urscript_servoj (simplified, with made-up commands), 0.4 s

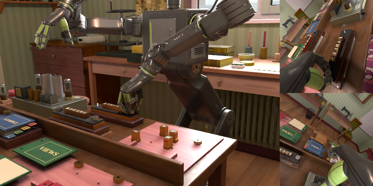R joints 93 28 -66 92 -120 97 -124, 562 -103 290, 0 0 -100, 100 0 0, 96, tips 15 -12 123, 21 106 124, 4 106 125, -13 107 122, -28 104 102. L joints 109 48 -131 129 42 -42 73, 410 137 51, 0 1 -100, -86 52 1, 18, tips 16 -32 124, 24 -65 125, 6 -64 125, -9 -40 59, -21 -40 53. Torso joints 379. Base. Camera 1054 902 375, -65 -72 -25, -74 67 -3
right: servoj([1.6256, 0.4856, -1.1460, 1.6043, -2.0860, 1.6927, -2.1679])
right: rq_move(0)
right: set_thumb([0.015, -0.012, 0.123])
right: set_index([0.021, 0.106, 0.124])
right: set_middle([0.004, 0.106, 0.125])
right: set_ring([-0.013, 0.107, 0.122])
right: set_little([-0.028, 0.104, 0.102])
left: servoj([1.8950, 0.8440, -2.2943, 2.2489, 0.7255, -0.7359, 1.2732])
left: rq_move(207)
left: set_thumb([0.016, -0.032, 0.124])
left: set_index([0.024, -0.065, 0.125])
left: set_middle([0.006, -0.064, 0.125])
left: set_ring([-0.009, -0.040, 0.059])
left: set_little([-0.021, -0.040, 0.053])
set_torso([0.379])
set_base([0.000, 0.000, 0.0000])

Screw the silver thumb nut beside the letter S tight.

right: servoj([1.6262, 0.4858, -1.1462, 1.6057, -2.0859, 1.6939, -2.1670])
left: servoj([2.0893, 0.7569, -2.5575, 2.1185, 1.1508, -0.2542, 0.5931])
left: rq_move(246)
left: set_thumb([0.015, -0.040, 0.122])
left: set_index([0.023, -0.059, 0.123])
left: set_middle([0.006, -0.060, 0.124])
left: set_ring([-0.010, -0.041, 0.057])
left: set_little([-0.021, -0.042, 0.051])
set_base([0.000, 0.000, 0.0002])
